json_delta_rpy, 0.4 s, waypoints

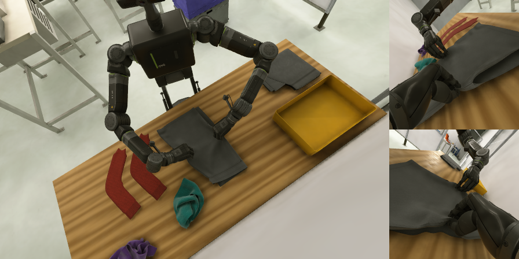R 516 -46 844, -7 28 -96, -25 92 29, 1, tips 16 29 123, 22 45 124, 3 46 125, -13 47 122, -28 48 109. L 467 139 845, 3 -12 -99, -26 96 -12, 0, tips 14 -34 124, 24 -47 125, 4 -48 125, -13 -47 122, -28 -49 109. Base. Camera 839 32 1786, -42 -1 -91, 27 95 -14

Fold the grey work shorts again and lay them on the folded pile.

{"right": {"position": {"x": 0.3, "y": -1.3, "z": 33.3}, "rotation": {"roll": -0.8, "pitch": -0.1, "yaw": -0.3}, "grip": 0.00, "thumb": {"thumb_x": 0.8, "thumb_y": 15.2, "thumb_z": -4.4}, "index": {"index_x": -2.2, "index_y": -8.3, "index_z": -4.0}, "middle": {"middle_x": 1.4, "middle_y": -4.1, "middle_z": -1.9}, "ring": {"ring_x": 0.0, "ring_y": -0.1, "ring_z": 0.0}, "little": {"little_x": 0.1, "little_y": 0.0, "little_z": 0.0}}, "left": {"position": {"x": -1.0, "y": 0.8, "z": 32.9}, "rotation": {"roll": -3.5, "pitch": -0.7, "yaw": 0.0}, "thumb": {"thumb_x": 3.1, "thumb_y": -22.3, "thumb_z": -8.0}, "index": {"index_x": -3.8, "index_y": 10.6, "index_z": -4.6}, "middle": {"middle_x": 0.7, "middle_y": 5.4, "middle_z": -2.7}, "ring": {"ring_x": 0.0, "ring_y": 0.1, "ring_z": -0.1}, "little": {"little_x": 0.1, "little_y": 0.0, "little_z": 0.0}}, "base": {"forward": -0.3, "left": -0.1, "turn_left": 0.0}}
